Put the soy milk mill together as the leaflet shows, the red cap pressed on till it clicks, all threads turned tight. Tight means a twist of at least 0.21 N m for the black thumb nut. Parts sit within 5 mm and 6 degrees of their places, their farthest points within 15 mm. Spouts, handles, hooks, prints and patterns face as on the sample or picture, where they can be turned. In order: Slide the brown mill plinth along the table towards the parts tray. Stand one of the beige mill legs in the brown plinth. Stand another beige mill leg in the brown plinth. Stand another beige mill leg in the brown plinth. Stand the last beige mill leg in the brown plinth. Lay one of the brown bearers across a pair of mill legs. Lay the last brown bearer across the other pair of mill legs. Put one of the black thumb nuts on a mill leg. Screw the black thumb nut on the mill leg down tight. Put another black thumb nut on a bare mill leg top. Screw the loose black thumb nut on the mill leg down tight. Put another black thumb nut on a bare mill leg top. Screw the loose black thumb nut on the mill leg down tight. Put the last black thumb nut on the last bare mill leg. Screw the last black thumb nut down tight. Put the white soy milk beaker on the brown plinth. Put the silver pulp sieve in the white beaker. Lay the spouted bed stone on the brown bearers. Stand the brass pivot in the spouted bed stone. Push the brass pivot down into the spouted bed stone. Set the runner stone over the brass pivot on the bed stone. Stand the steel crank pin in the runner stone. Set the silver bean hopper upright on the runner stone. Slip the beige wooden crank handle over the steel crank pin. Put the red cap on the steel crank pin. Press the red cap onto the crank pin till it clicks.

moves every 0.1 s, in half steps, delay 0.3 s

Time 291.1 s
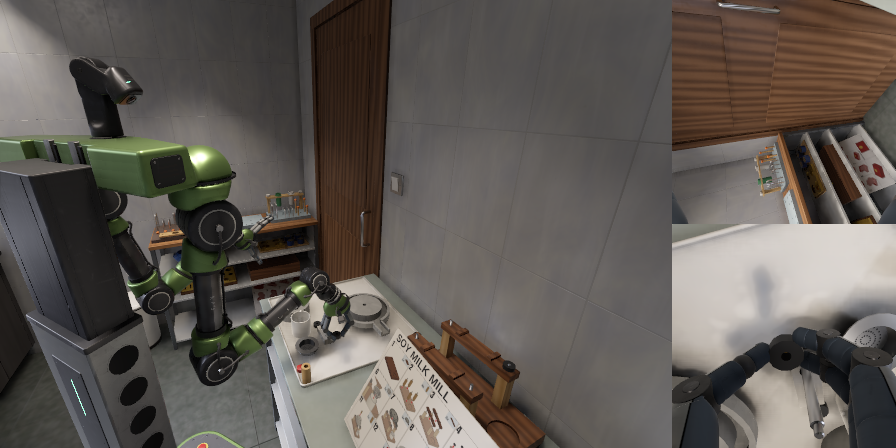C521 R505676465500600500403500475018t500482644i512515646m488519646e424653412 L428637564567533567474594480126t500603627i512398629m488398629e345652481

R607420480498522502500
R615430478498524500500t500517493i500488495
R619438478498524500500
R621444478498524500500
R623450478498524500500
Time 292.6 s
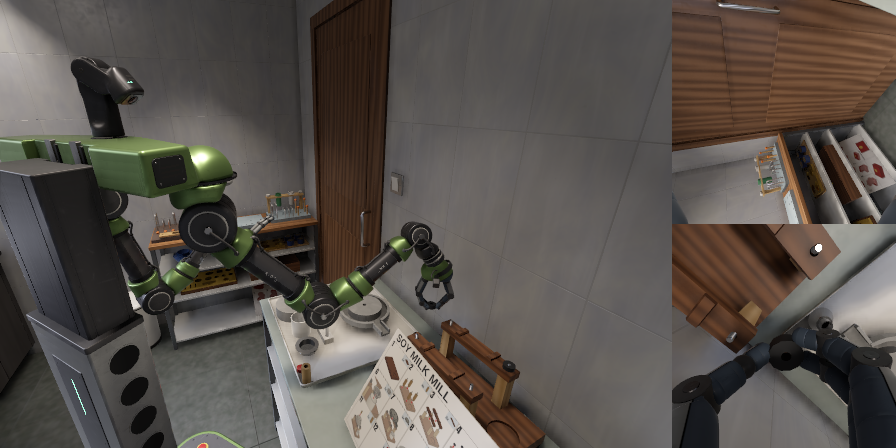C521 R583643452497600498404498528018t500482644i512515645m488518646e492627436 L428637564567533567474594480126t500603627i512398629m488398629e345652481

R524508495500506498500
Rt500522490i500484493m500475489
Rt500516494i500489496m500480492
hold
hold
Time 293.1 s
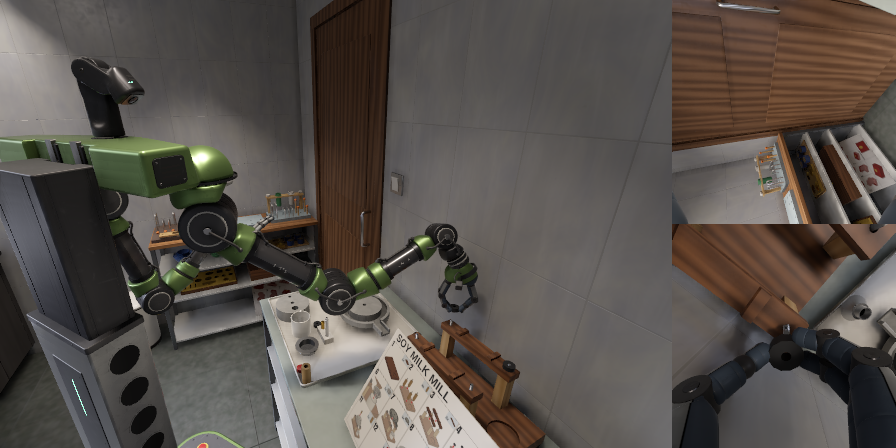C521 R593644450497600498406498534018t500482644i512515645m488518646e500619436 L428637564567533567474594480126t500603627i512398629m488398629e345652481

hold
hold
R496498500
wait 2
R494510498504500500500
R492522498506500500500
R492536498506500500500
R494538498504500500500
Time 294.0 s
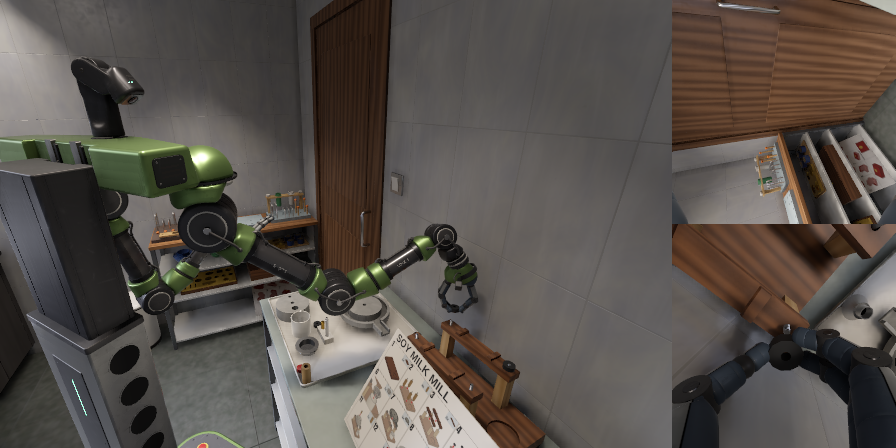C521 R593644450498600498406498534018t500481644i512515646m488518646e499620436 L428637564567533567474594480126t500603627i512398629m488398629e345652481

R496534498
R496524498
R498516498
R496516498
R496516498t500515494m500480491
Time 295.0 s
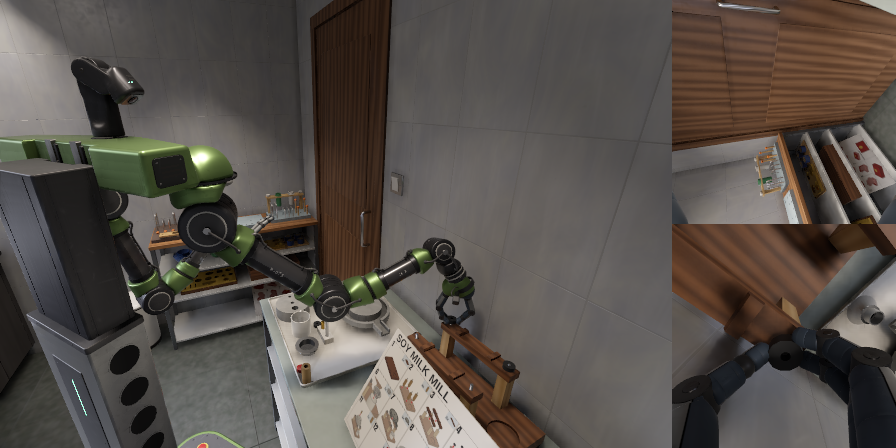C521 R592656450497600501406497533018t500481644i512515645m488518646e496624434 L428637564567533567474594480126t500603627i512398629m488398629e345652481

hold
R498498500500502498500t500517494i500490497m500482493
R494496500498514496500t500513496i500493498m500485494
R490492500498530494500t500510497i500495498m500487495
R488492500496560496500t500508498i500497499m500488496
R492494500498588498500t500507498i500498499m500490496
R496494500498608498500
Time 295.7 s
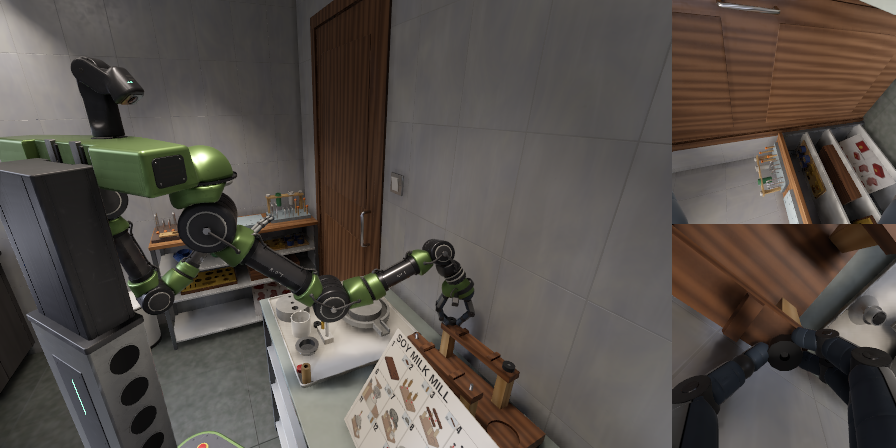C521 R591656450498600501407498537019t500480645i512515645m488518646e495624435 L428637564567533567474594480126t500603627i512398629m488398629e345652481

R496496498498614500500t500507498i500499499
R496496500498616500500
R496496498500610500500t500505499i500499500m500492498
R498494498500582500500t500502499i500499500m500497499
R498494496500540500500t500499500i500501500m500501500
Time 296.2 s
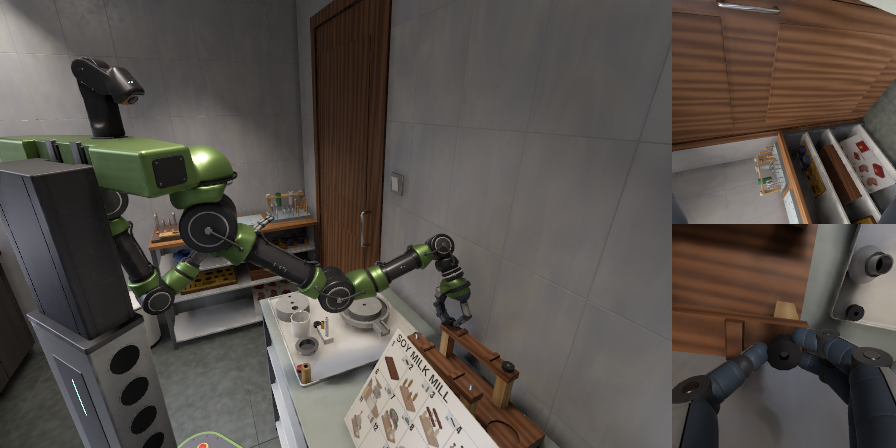C521 R590656450500600500451500587020t500479645i512515645m488518646e502615440 L428637564567533567474594480126t500603627i512398629m488398629e345652481

R498494498500478500500t500498500i500502500m500502500
R498494498500424500500t500497500i500503500m500503500
R496496500500388500500t500497500i500503500
R496498500500376498500t500497500
R498498498500374498500t500499500i500502500
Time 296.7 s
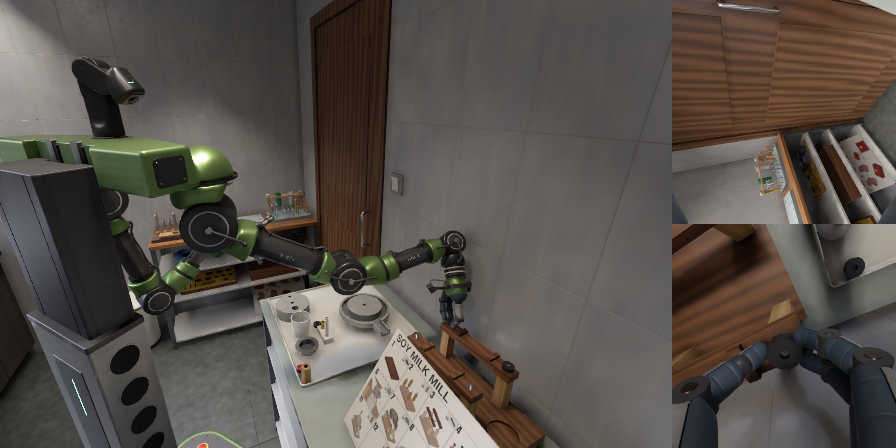C521 R591655450499600500476500597025t500477645i512518646m488520646e505611441 L428637564567533567474594480126t500603627i512398629m488398629e345652481

R498498498500374498500t500501500i500502500
R498496498500372498500i500502500
R498496498500380498500t500504500i500499501m500497500
R498496498500412498500t500504499i500498500m500498500
R498498498500456498500t500515495i500489497m500489497
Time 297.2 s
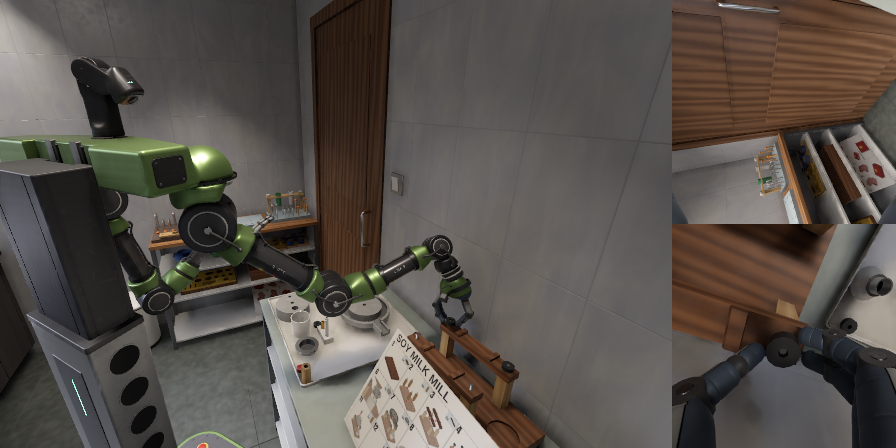C521 R591655450499600500412499547029t500475645i512521646m488522646e495625435 L428637564567533567474594480126t500603627i512398629m488398629e345652481

R496498500502522500500t500526488i500480492m500480492
R496500500502576500500t500526487i500480491m500478491
R496498500500612500500t500523489i500481493
R498498498498624500500t500521490i500482493m500480492
R496498498498628500500t500520491
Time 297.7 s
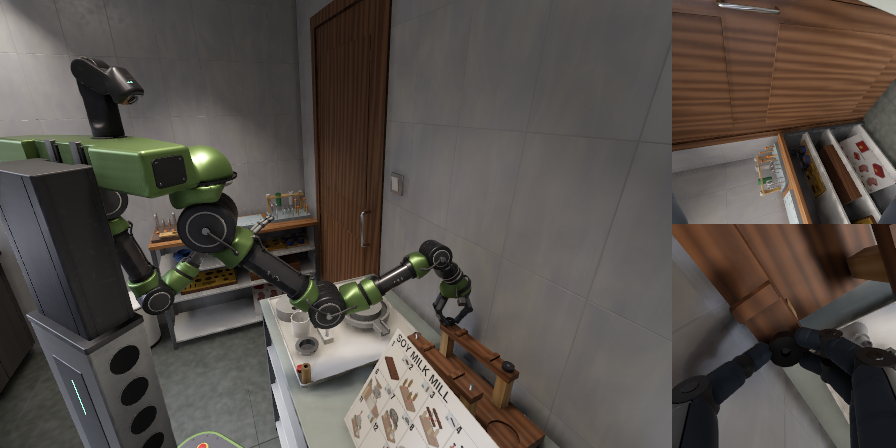C521 R591655450500600500401500511018t500482643i512517645m488519646e494626433 L428637564567533567474594480126t500603627i512398629m488398629e345652481

R496498498498628500500i500483494m500480493
R496498498498628500500t500520492m500481493
R496498498498622500500t500515494i500488496m500485495
R496498498498590500500t500505499i500496499m500495499
R496496498498544500500t500499500i500501500m500501500
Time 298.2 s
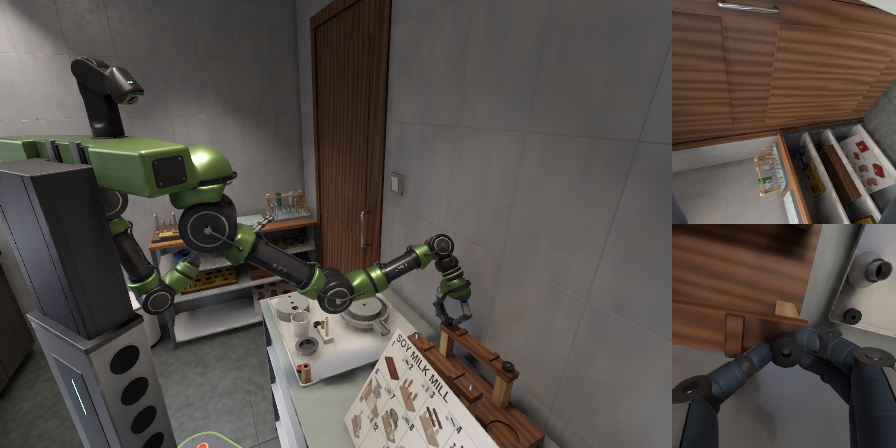C521 R590656450499600501448499585018t500482643i512516645m488519646e502615440 L428637564567533567474594480126t500603627i512398629m488398629e345652481

R498496498498478500500t500498500i500502500m500502500
R498498498500424500500i500503500m500503500
R498498498500388498500
R498496498500376498500
R498496498500372498500
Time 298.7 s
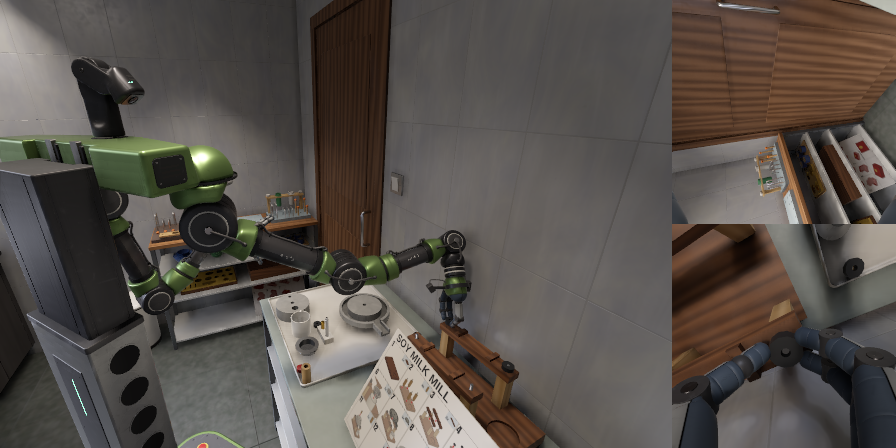C521 R590655450499600500484500599023t500479644i512518646m488521646e505611441 L428637564567533567474594480126t500603627i512398629m488398629e345652481

R498496500500372498500t500501499i500499499m500498499
R498498500500372498500t500502499i500498500
R498498502500380498500t500497501i500499501m500497500
R498498504502412498500t500502500m500499500
R496496504502456498500t500513496i500492497m500491498
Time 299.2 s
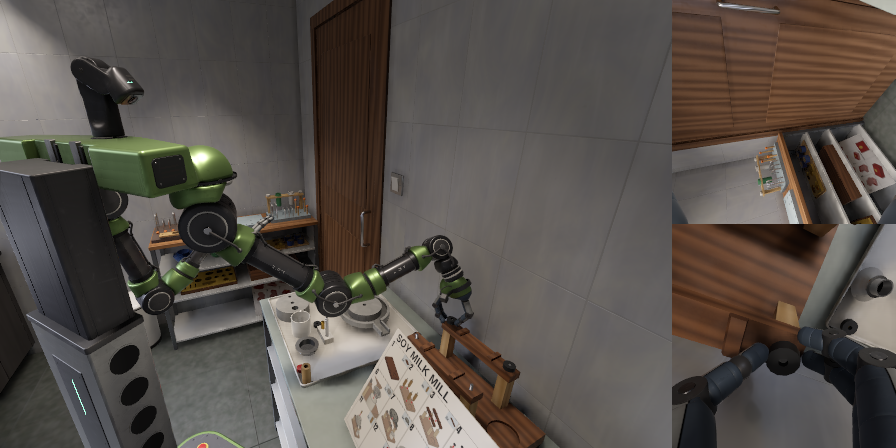C521 R590655450499600500412500547026t500478644i512519645m488522646e495625435 L428636564567533567474594480126t500603627i512398629m488398629e345652481

R496496500502522500500t500527488i500480492m500481493
R496498498500576500500t500529485i500477489m500477490
R496498498500612500500t500525487i500480491m500478491
R498498498500624500500t500526487i500478491m500476490
R498498498498628500500t500527486i500478490
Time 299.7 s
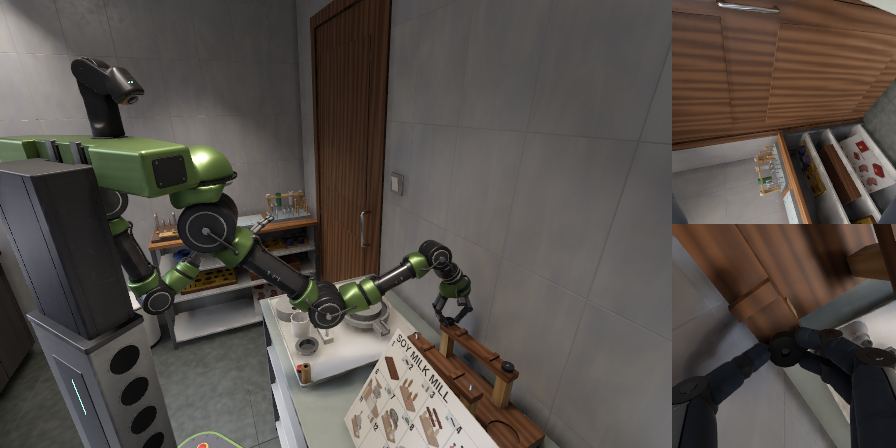C521 R591656450500600500401500511019t500482643i512516645m488519645e493626433 L428637564567533567474594480126t500603627i512398629m488398629e345652481

R498498498498630500500
R496498498498630500500t500526487
R496498498498622500500t500520491i500484493m500482493
R496496496498588500500t500507497i500494498m500494498
R496494496498544500500t500499500i500501500m500501500
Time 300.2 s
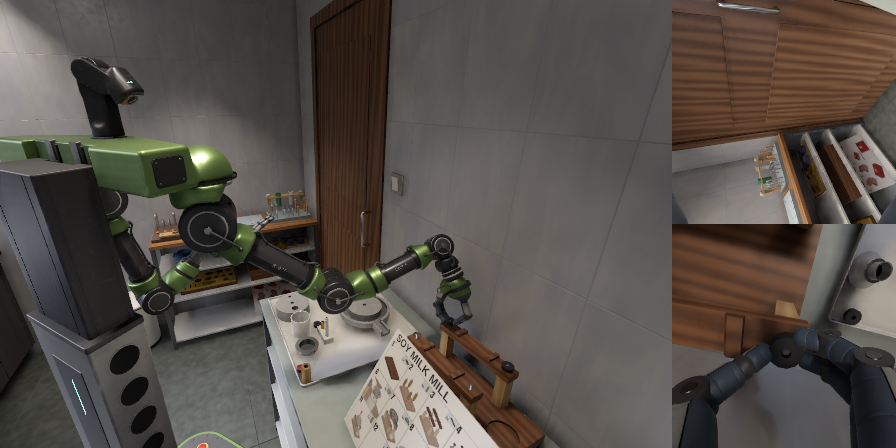C521 R590656450500600501448499585018t500482643i512516645m488519645e502615440 L428637564567533567474594480126t500603627i512398629m488398629e345652481

R498494498498478500500t500498500i500502500m500502500
R498496500500424500500
R498496500500388500500
R496496498500376498500
R498496498500374498500
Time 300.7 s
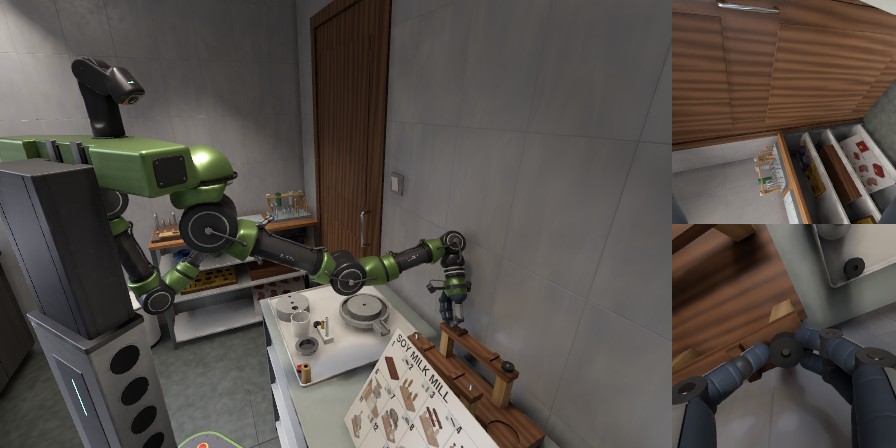C521 R591656450499600500483500599023t500479643i512518645m488521645e505611441 L428637564567533567474594480126t500603627i512398629m488398629e345652481

R498498500500374498500t500497502i500502501m500501501
R498498500500372498500t500503500i500497500m500496500
R498498500500380498500t500512496i500490497m500489497
R498496498500412498500t500526488i500479492m500479492
R498496498500456498500t500531483i500476489m500476489
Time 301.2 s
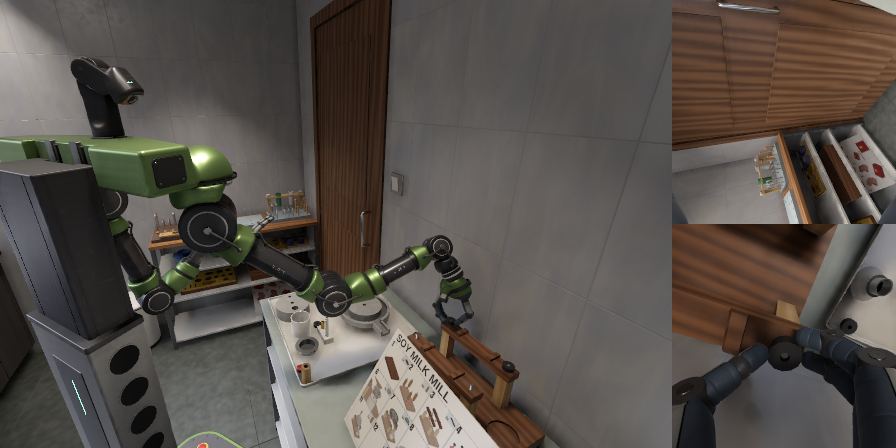C521 R591656450499600500408499539026t500477644i512519646m488522646e495625435 L428637564567533567474594480126t500603627i512398629m488398629e345652481

R496496498500522498500t500524488i500481492m500481492
R496496498500576500500t500520492i500484494m500483494
R496496500500612500500
R498496500500624500500t500523490i500481492m500480492
R498498500500628498500t500526487i500478490m500477490
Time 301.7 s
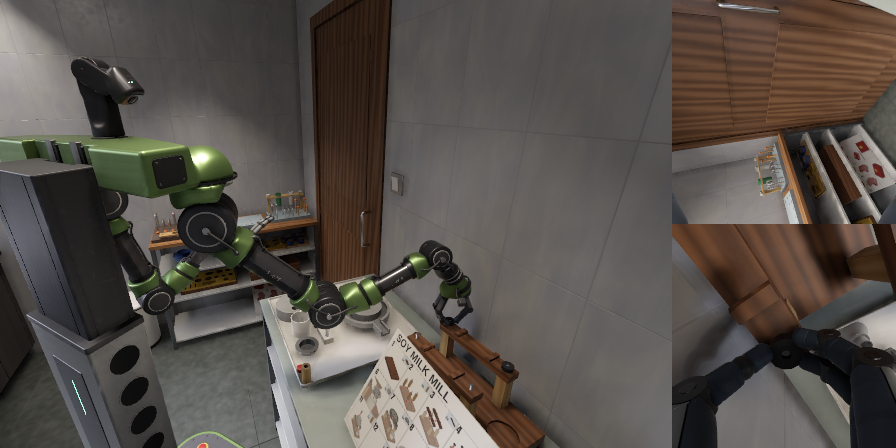C521 R591656450500600500401500511018t500482642i512515645m488518645e493626433 L428637564567533567474594480126t500603627i512398629m488398629e345652481

R496498498498628498500t500528485i500477489m500476489
R496498498498630500500t500527486i500478490m500477490
R496498498498622500500t500521491i500483493m500482493
R496496498498590500500t500507498i500494498m500494498
R496494496498544500500t500499500i500501500m500501500
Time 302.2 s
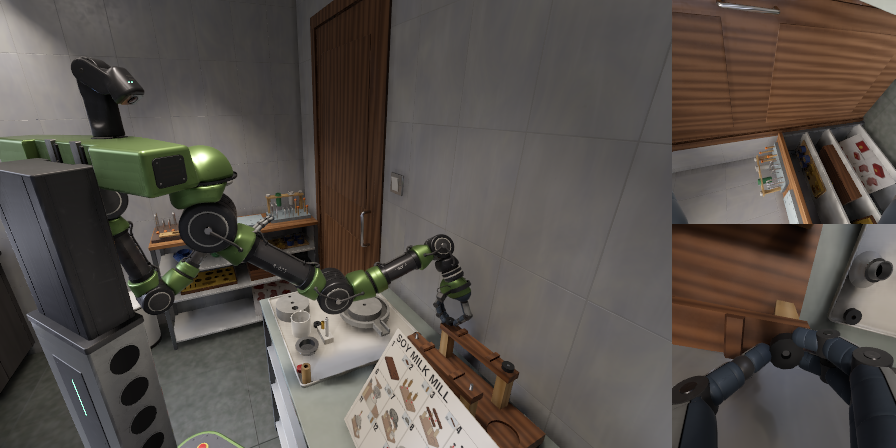C521 R590656450500600501447499585018t500482643i512515645m488518645e501615440 L428637564567533567474594480126t500603627i512398629m488398629e345652481

R498496498498478500500t500498500i500502500m500502500
R498496498500422500500i500502500m500502500
R498496500500386500500
R496496498500374498500
R498496498500370498500
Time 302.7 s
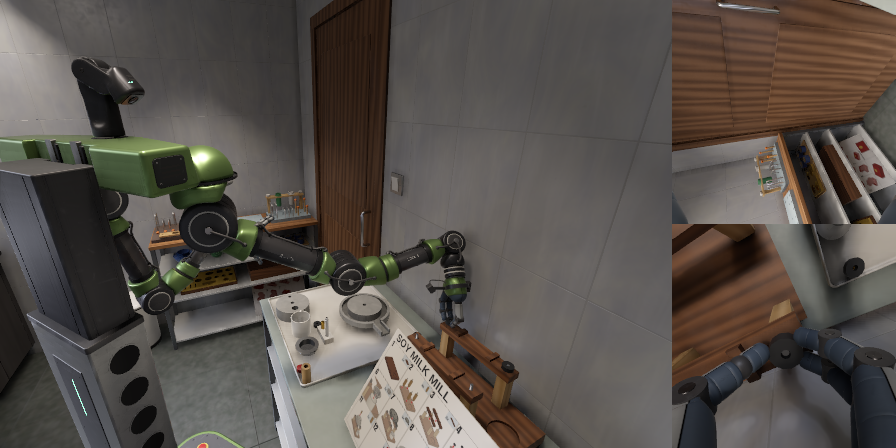C521 R591656450500600500483500599023t500479643i512517645m488520645e504611441 L428637564567533567474594480126t500603627i512398629m488398629e345652481

R498498498500370498500
R498498500500370498500
R498498500500378498500
R498496502500414498500t500502499
R498496502500454498500
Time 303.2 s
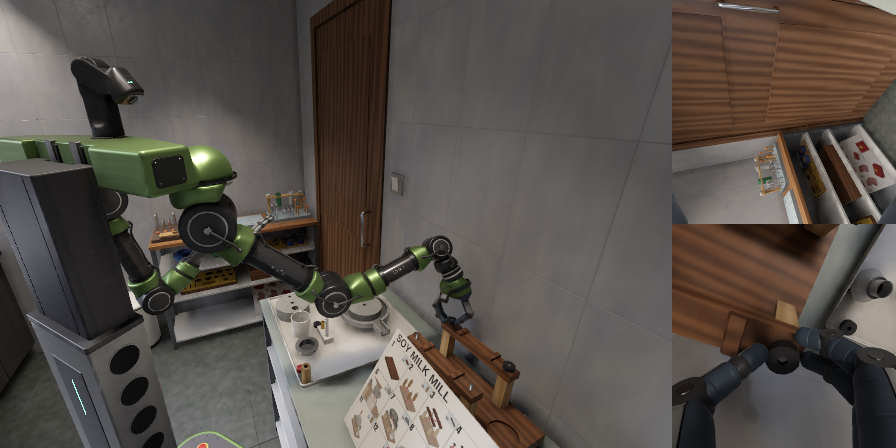C521 R591656450499600500411499545025t500477643i512518645m488521645e495625435 L428636564567533567474594480126t500603627i512398629m488398629e345652481

Rt500502499
hold
R496498498
Ri500499500
hold
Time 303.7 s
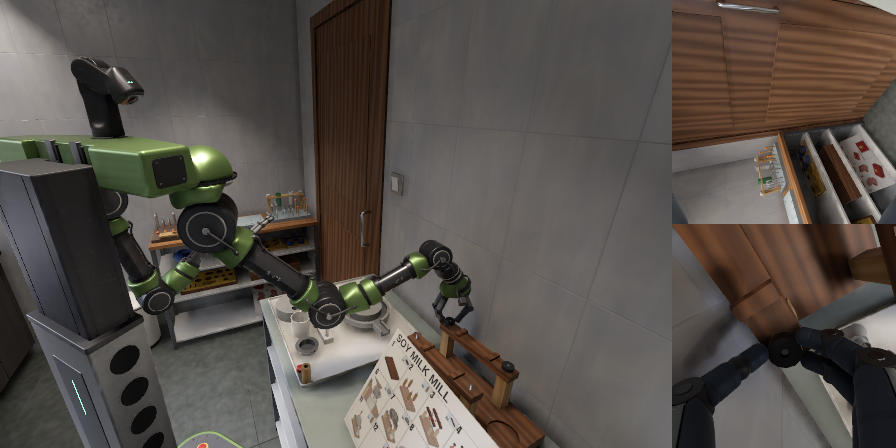C521 R591655451500600500400500499024t500478643i512518645m488521645e493627432 L428637564567533567474594480126t500603627i512398629m488398629e345652481

R496498498
hold
R496498498i500499499
R496498498
hold
Rt500502500
hold
Rt500495503i500503502m500502501
R494498500t500508498i500493498m500492498
R494498498500522500500t500522491i500482494m500481494
R494498498500562502500t500529485i500476490m500476490
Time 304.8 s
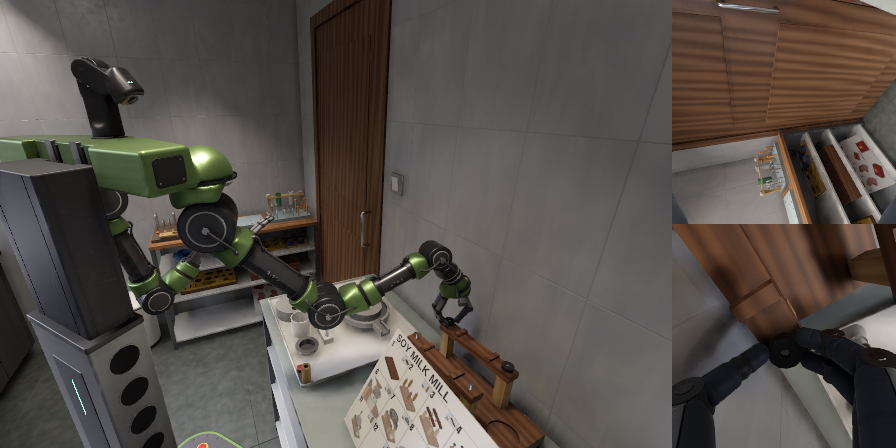C521 R591656450500600500400500499023t500479643i512518645m488521645e493627431 L428637564567533567474594480126t500603627i512398629m488398629e345652481

R496498498500600500500t500521491i500483494m500483494
R498498500500620500500t500520492m500483494
R498498500500626498500t500523490i500481492m500480492
R498498500500628500500t500526488i500478491m500477491
R498498498498628500500t500529485i500476489m500476490
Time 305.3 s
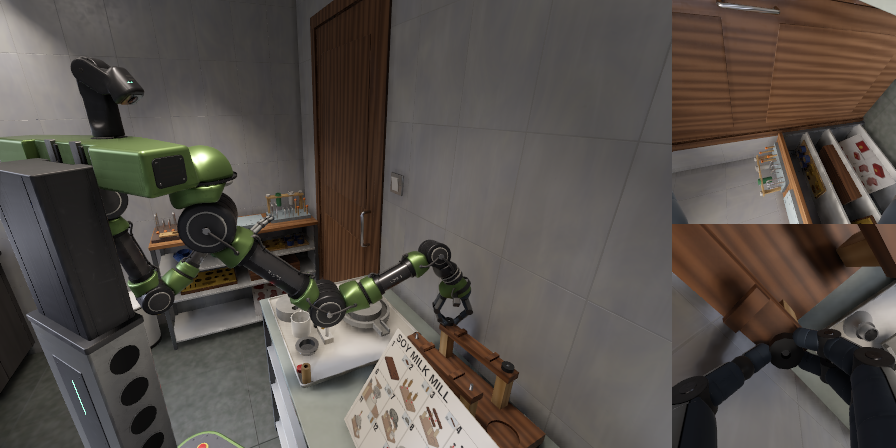C521 R590656450499600500407499536018t500482642i512516645m488518645e495625435 L428636564567533567474594480126t500603627i512398629m488398629e345652481

R498498498498628500500
R498498496498606500500t500515494i500488496m500487496
R498496496498570500500t500499500i500500501m500499500
R498496496498512500500t500498500i500501500m500501500
R498496498500448500500t500498500i500502500m500502500
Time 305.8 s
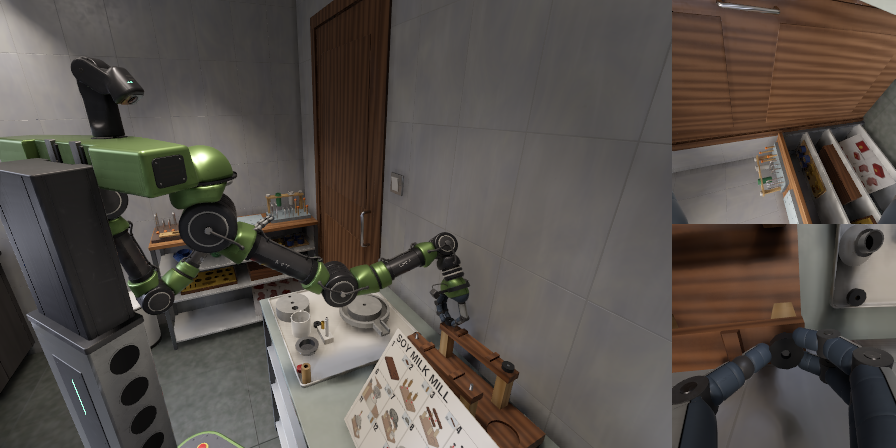C521 R590656450500600501474499596018t500482643i512515645m488518645e505610441 L428637564567533567474594480126t500603627i512398629m488398629e345652481

R498498500500402500500
R496498500500380498500
R496496498500374498500
R498496498500374498500
R498496498500372498500t500498502i500505501m500503501
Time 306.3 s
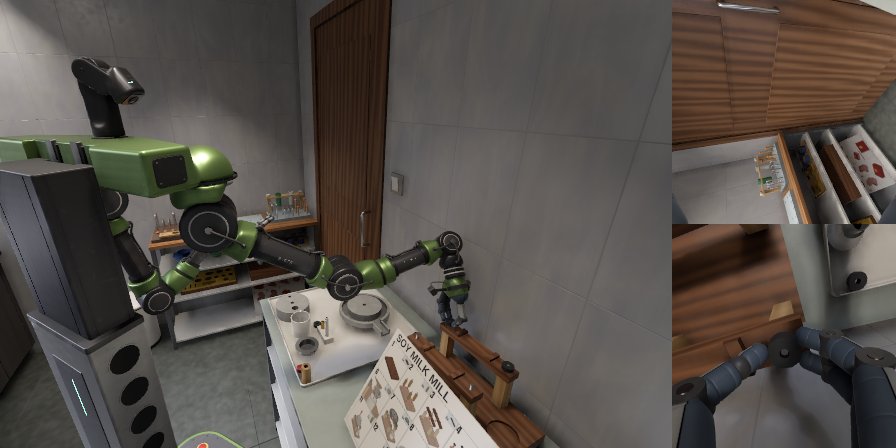C521 R590656450499600501459499591024t500478643i512518645m488520645e501616439 L428637564567533567474594480126t500603627i512398629m488398629e345652481

R498498500500374498500t500498503
R498498498500394498500t500502501i500497500m500497500
R498496500500432498500t500518493i500483495m500484495
R498496498500490498500t500531484i500473489m500474490
R496498500502550500500t500530483i500476489m500476489
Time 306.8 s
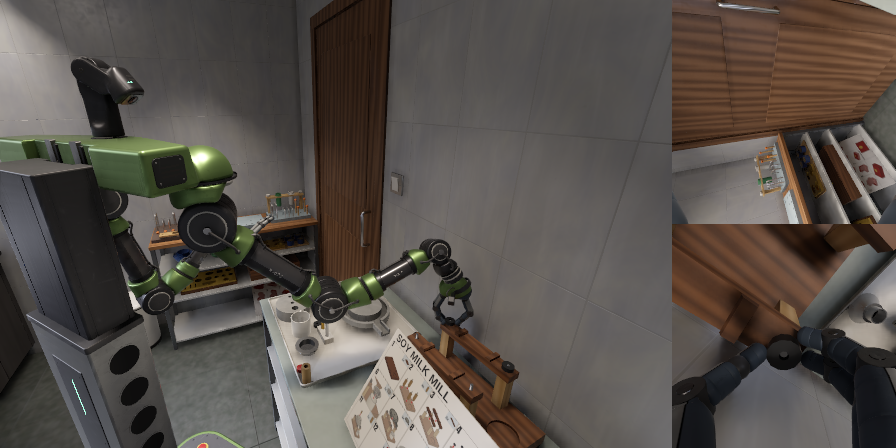C521 R590656450499600500402499521029t500476645i512521646m488522646e493627433 L428637564567533567474594480126t500603627i512398629m488398629e345652481

R496496500500596500500t500524489i500482493m500479492
R496496502500620500500t500519492i500487495m500481493
R496496500498628498500t500520491i500486495m500480492
R498498500498630498500t500520492i500487495
R498498498498630498500t500519492i500488495m500481493
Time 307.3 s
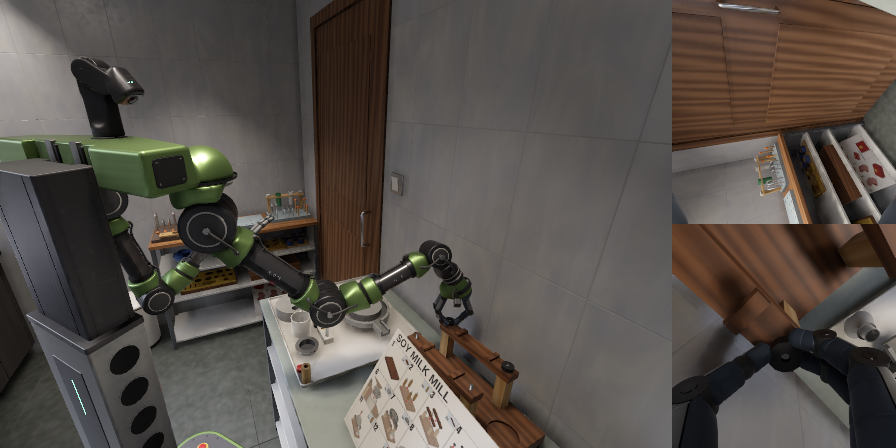C521 R590656450499600500410499543017t500482643i512512644m488518645e495625435 L428636564567533567474594480126t500603627i512398629m488398629e345652481

R498498498498630500500t500517494i500489496m500482494
R496496496498608500500t500509497i500494498m500491497
R496496496498570500500t500501500i500499500m500499500
R496496496498512500500t500499500i500501500m500501500
R498496498498450500500t500498500i500503500m500503500
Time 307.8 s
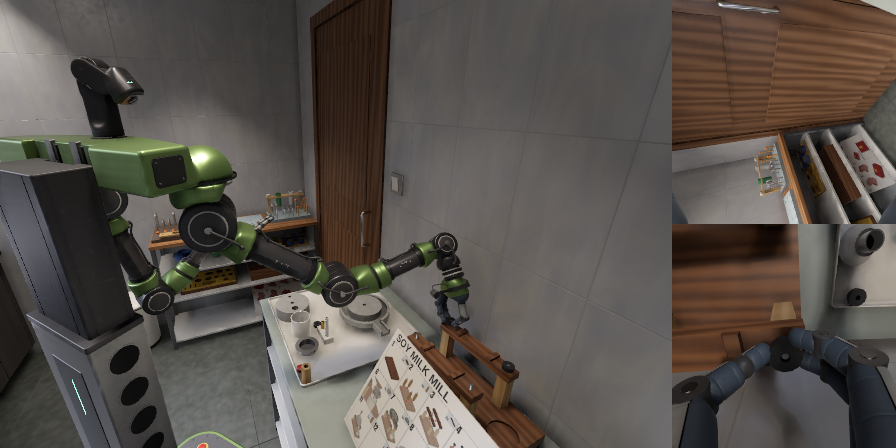C521 R590656450500600501473499596017t500481643i512512645m488518645e505610441 L428637564567533567474594480126t500603627i512398629m488398629e345652481

R498496498500404500500t500498500
R498498498500380500500
R498496498500374498500t500499499m500501500
R498496500500372498500
R498496500500372498500t500501500i500499500m500499500
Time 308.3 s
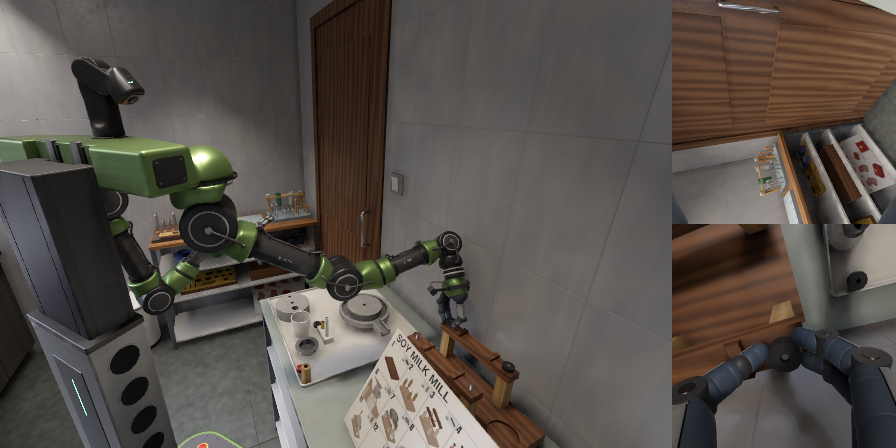C521 R590656450499600501460499591024t500478644i512515645m488522646e501616439 L428637564567533567474594480126t500603627i512398629m488398629e345652481

R498498500500372498500t500502500
R498498498500394498500t500497502i500502501m500501501
R498498498500432498500t500510498i500493498m500491498
R498496498500490498500t500523490i500482493m500481493
R496498498500552500500t500533482i500473487m500472488
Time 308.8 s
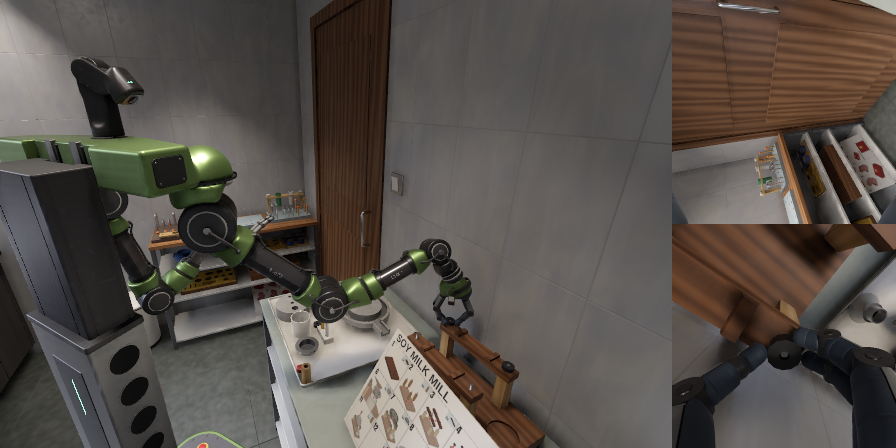C521 R590656450499600500401499513024t500477644i512516645m488522646e493627433 L428637564567533567474594480126t500603627i512398629m488398629e345652481

R496498498500596500500t500528485i500476489m500477490
R496498500500620500500t500523489i500479491m500479492
R498498500500626498500t500518493i500483493m500482494
R498498498498628498500t500520491i500482492m500481493
R498498496498628500500t500523490i500480491m500479492
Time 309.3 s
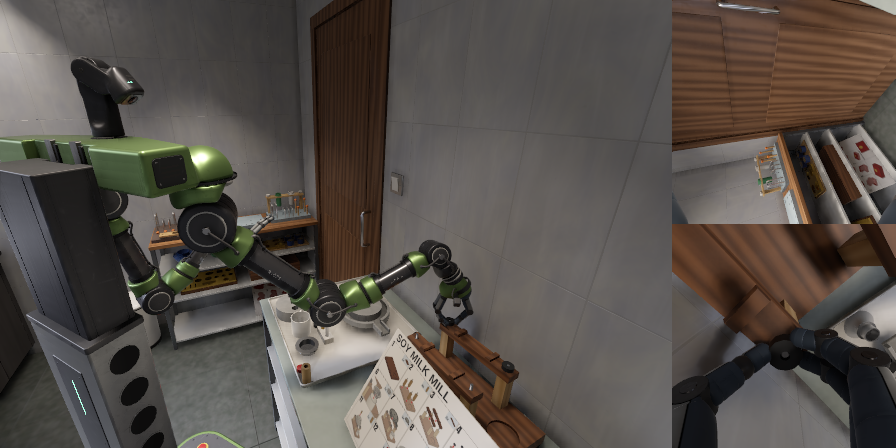C521 R590656450499600500406499535017t500482643i512513645m488518645e495625435 L428637564567533567474594480126t500603627i512398629m488398629e345652481

R496498498498628500500t500522490i500481492m500480492
R496498498498608500500t500511496i500490497m500490497
R496496498498570500500t500499500i500499500m500500501
R498496496498512500500t500498500i500501500m500501500
R498496496500450500500t500498500i500503500m500503500
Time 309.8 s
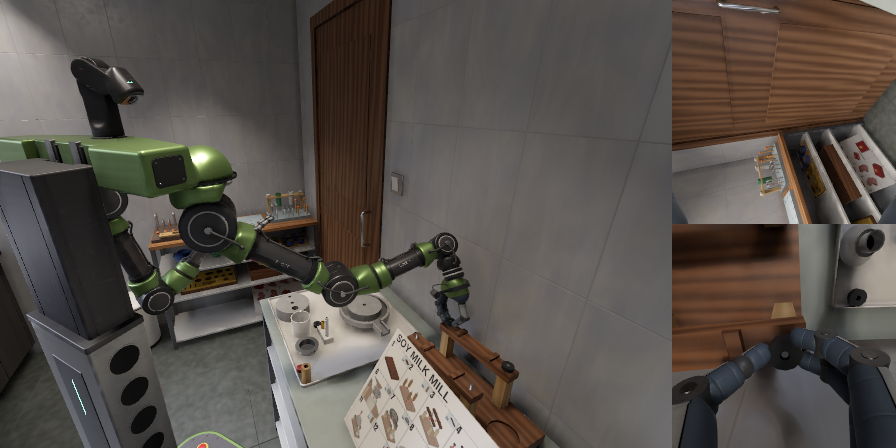C521 R590656450500600501473499596018t500481643i512513645m488518645e505610441 L428637564567533567474594480126t500603627i512398629m488398629e345652481

R498498498500404500500t500499500
R498498498500380498500
R498496500500372498500
R498496500500372498500
R498496500500372498500t500502500i500498500m500498500
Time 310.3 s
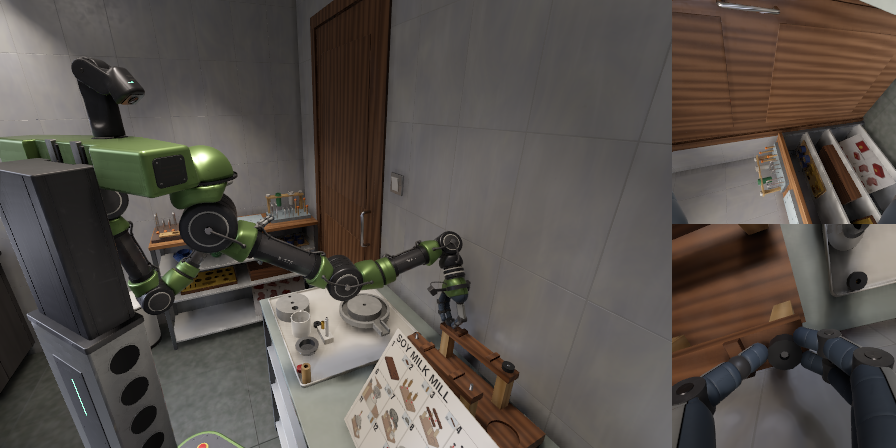C521 R590656450499600500460499591024t500478643i512517646m488521646e501616439 L428637564567533567474594480126t500603627i512398629m488398629e345652481

R498498500500374498500
R498498498500394498500t500497502i500502501m500501501
R498498500500432498500t500507498i500494498m500494498
R498496498500490498500t500516495i500488496m500488496
R496498498502552500500t500518493i500486495m500486495
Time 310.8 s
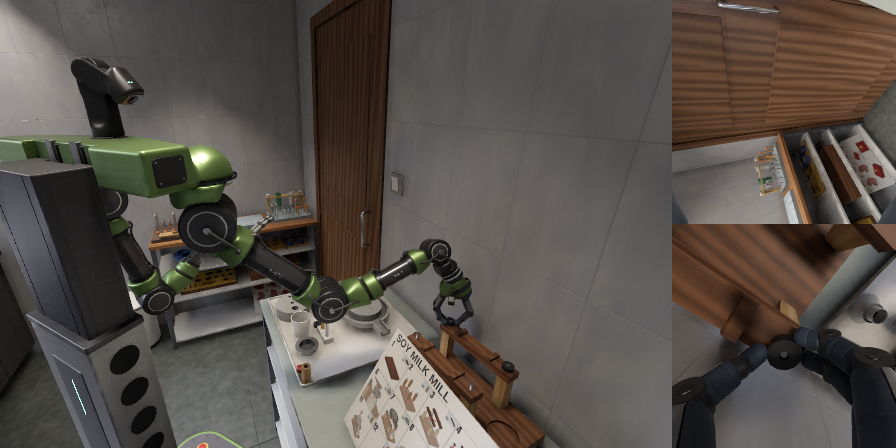C521 R590656450499600500402499521024t500478644i512516646m488520646e493627433 L428637564567533567474594480126t500603627i512398629m488398629e345652481

R496498498502596500500t500514495i500489496m500488496
R496498498500620500500t500515494i500488495m500486495
R496498498498626500500t500517493i500486495m500485495
R498498498498628500500t500519492i500485494m500483494
R498498498498628500500t500520491i500484493m500482493
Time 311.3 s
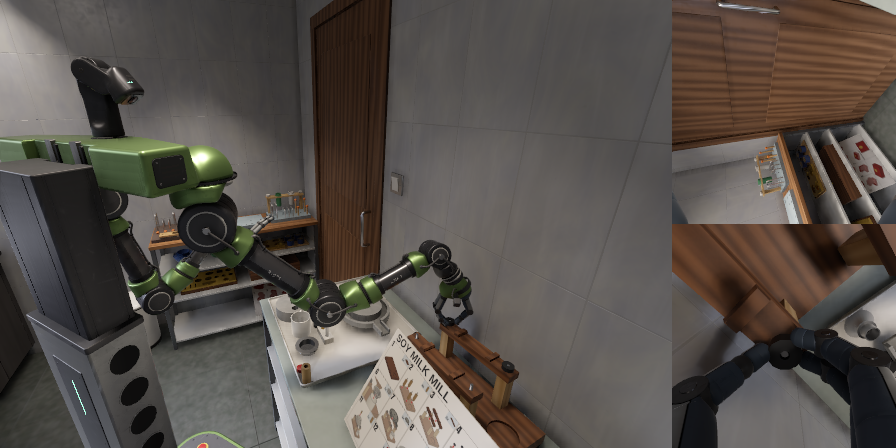C521 R590656450500600501406499535019t500480643i512514645m488519645e495625435 L428637564567533567474594480126t500603627i512398629m488398629e345652481

R498498498498628500500t500515494i500488495m500486495
R496498498498606500500t500508498i500494498m500493498
R496496498498570500500t500500501i500500501m500500501
R496496498498510500500t500499500i500501500m500501500
R498496498500448500500t500498500i500502500m500502500
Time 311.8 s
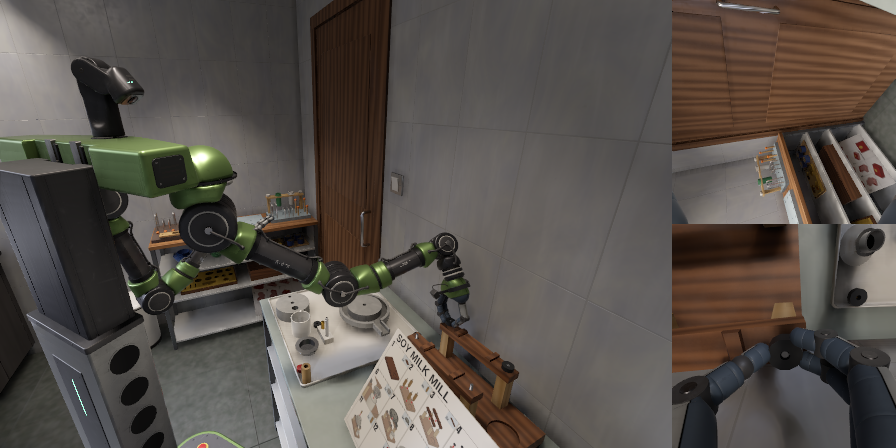C521 R590656450499600500481499598019t500480643i512514645m488519645e505610441 L428637564567533567474594480126t500603627i512398629m488398629e345652481

R498498498500400500500t500498499i500502499m500502499
R498498498500378498500
R498496498500372498500
R498496498500370498500
R498496500500370498500
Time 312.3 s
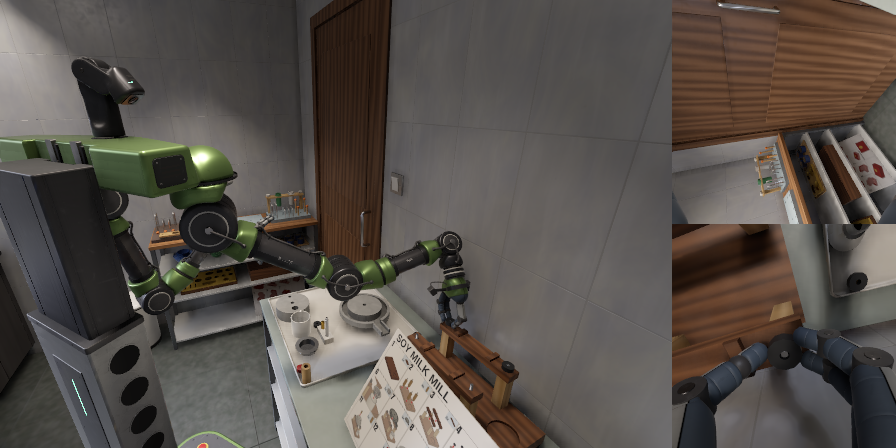C521 R590656450499600500459499591024t500477644i512517645m488521645e501616439 L428637564567533567474594480126t500603627i512398629m488398629e345652481

R498498500500370498500
R498498500502394498500m500499500
R498496498502434498500t500501500
R498496498
hold
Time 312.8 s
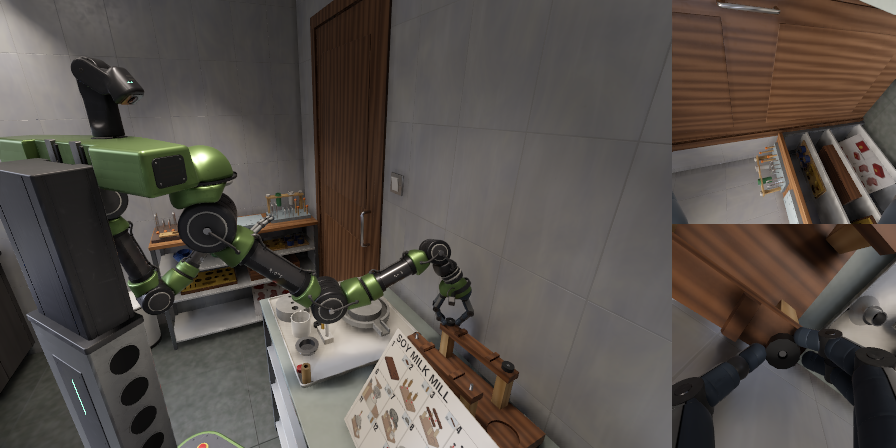C521 R590656450500600500402500518026t500476644i512517645m488522645e493627432 L428637564567533567474594480126t500603627i512398629m488398629e345652481

Rt500501500
hold
Rt500496502i500502502m500498502
hold
Rt500498501i500502501m500502501
Rt500515496i500489497m500491497
Rt500503500i500500499m500499500
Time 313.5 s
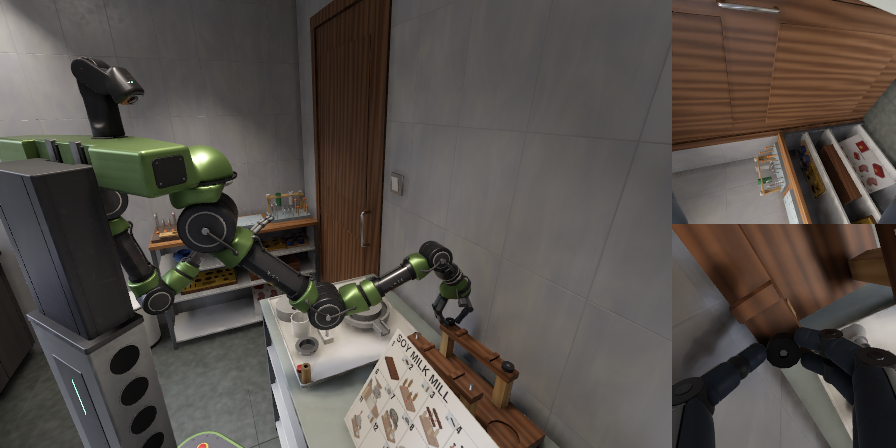C521 R591656450500600500400500499027t500475645i512518646m488521646e493628431 L428637564567533567474594480126t500603627i512398629m488398629e345652481

Rt500500501i500501501
Rt500510497i500492497m500491497
Rt500523490i500482493m500481493
R498498498500522500500t500525487i500480491m500480491
R496498498500562500500t500517493i500486495m500485495
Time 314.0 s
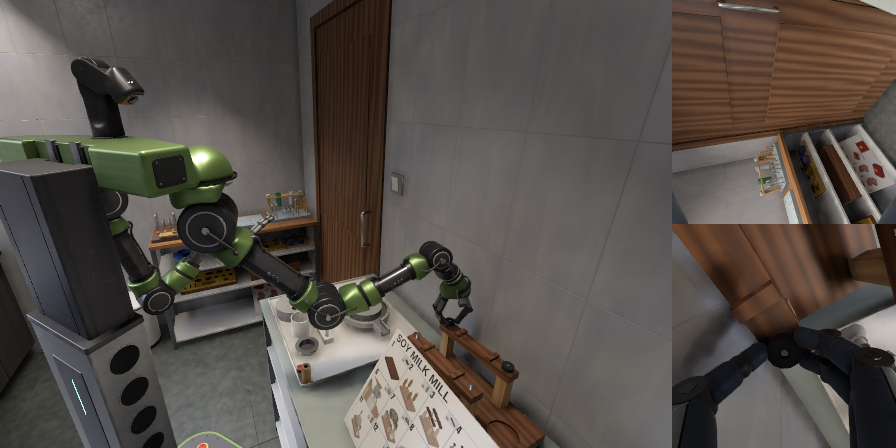C521 R591656450500600500400500499024t500477645i512518646m488519647e493627431 L428637564567533567474594480126t500603627i512398629m488398629e345652481

R496498498500600500500t500511496i500490497m500488496
R496498500498620500500t500511497
R498498500498626500500
R498498500498628500500t500513495i500489496
R498500498498628500500
